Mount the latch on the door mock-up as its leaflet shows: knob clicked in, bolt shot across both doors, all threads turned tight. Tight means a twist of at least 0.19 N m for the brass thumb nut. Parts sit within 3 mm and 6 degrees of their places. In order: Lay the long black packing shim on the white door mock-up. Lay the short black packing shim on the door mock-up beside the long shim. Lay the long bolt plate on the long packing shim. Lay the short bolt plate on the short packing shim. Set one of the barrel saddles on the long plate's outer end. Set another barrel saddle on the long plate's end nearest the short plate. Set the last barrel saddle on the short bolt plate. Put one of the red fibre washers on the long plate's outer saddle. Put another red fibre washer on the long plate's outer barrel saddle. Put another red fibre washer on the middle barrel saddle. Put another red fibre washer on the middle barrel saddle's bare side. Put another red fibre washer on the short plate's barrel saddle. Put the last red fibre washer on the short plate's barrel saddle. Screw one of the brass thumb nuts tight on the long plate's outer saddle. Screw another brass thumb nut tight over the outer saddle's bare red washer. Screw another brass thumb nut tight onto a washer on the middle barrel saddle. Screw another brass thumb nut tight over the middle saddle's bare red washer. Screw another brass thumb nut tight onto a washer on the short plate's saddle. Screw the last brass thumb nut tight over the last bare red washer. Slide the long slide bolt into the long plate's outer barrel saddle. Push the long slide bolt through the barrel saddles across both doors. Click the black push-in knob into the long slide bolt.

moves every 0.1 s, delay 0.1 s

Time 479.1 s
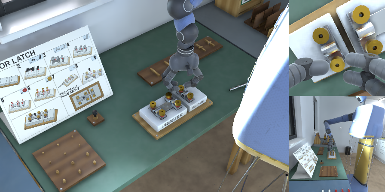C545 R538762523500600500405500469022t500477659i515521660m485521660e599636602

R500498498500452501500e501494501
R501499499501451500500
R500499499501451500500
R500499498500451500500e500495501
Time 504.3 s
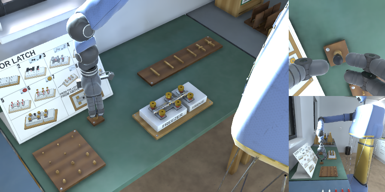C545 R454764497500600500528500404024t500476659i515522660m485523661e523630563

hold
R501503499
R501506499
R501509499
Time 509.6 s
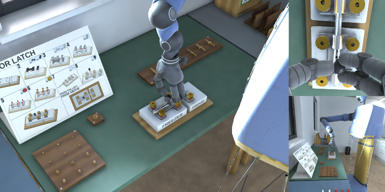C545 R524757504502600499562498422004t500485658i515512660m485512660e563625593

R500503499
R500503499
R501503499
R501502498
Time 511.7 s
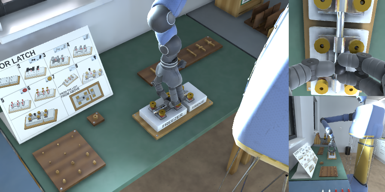C545 R523761504502600498562498422002t500486657i515510659m485511659e564628592

R501495498
Rt500515491
R500496498t500512492i500489494m500487493
Rt500514491i500488493m500485492
Rt500516490i500486492m500484491
Rt500517489i500485491m500483490
R500497499t500515490i500486492m500484491
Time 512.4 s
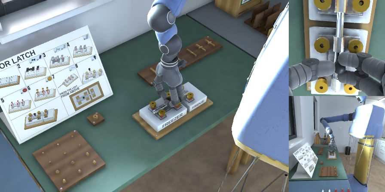C545 R524761504502600498562498422002t500486658i515511660m485512660e563628592

R500498499t500513492i500489493m500487492
R499499500t500511493i500490494m500488493
Rt500510494i500491495m500489494
R500499500t500509494i500492495m500490494
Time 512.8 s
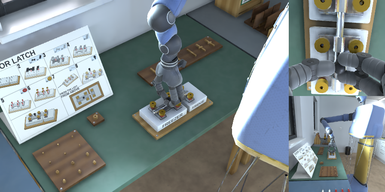C545 R523761504502600498562498422003t500486658i515511660m485512660e564628592

Rt500509495m500490495
Rt500506497i500495497m500493497
Rt500505498i500496498m500495498
Rt500502499i500498499m500498499
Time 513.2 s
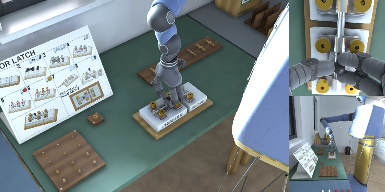C545 R523761504502600498562498422003t500485659i515511660m485512660e564628593

Rt500500499i500501500m500501500
Rt500498500i500502500m500502500
Rt500497499i500503499m500503499
Rt500496500i500504500m500504500
Rt500493500i500510500m500509500
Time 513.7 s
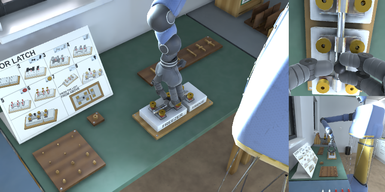C545 R523761504502600498562498422010t500482658i515514660m485515660e564628593

Rt500495500i500511500m500510499
Ri500510500m500509499
Ri500503500m500503500
Ri500499500m500499500
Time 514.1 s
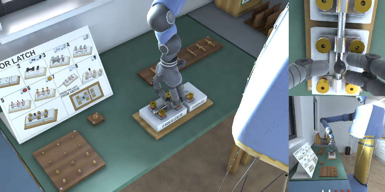C545 R523761504502600498562498422025t500477658i515524660m485524660e564628593

Ri500497500
Rm500498500
hold
hold
R500495498t500499500i500501500
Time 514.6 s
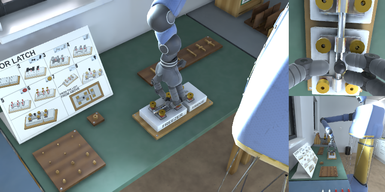C545 R523761504502600498562498422022t500477658i515522660m485522660e564628593

R500490498t500496500i500504500m500504500
R500483499e501487502
R501476499t500496500i500504500m500504500e502483503
R500468499t500491501i500509500m500509500e504479505
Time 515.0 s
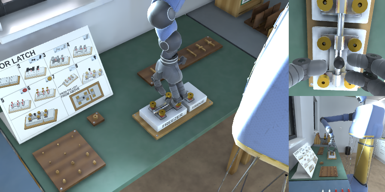C545 R523754504501600498562498422030t500473658i515525660m485525660e563623593

R501463499e504476504
R500461499t500494500e503472504
R501463499
R500468498
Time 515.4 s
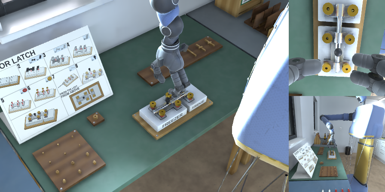C545 R523739504501600498562498422045t500466659i515533660m485533660e564612595

R500474499
R500482498
R500488498
hold
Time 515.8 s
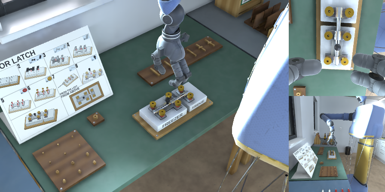C545 R523731504501600498562498422045t500465658i515533660m485533660e564607595

hold
R500499499
hold
hold
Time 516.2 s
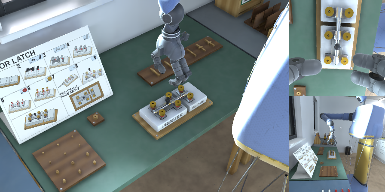C545 R523731504502600498562498422045t500465658i515533660m485533660e564607595

hold
hold
hold
hold
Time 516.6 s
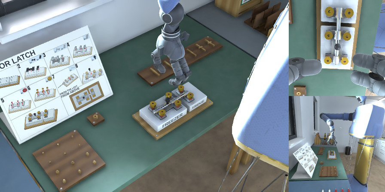C545 R523731504502600498562498422045t500465658i515533660m485533660e564607595

hold
hold
hold
hold
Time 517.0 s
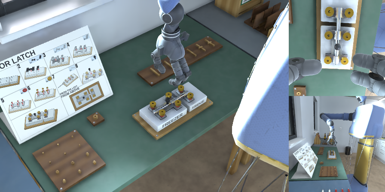C545 R523731504502600498562498422045t500465658i515533660m485533660e564607595

done
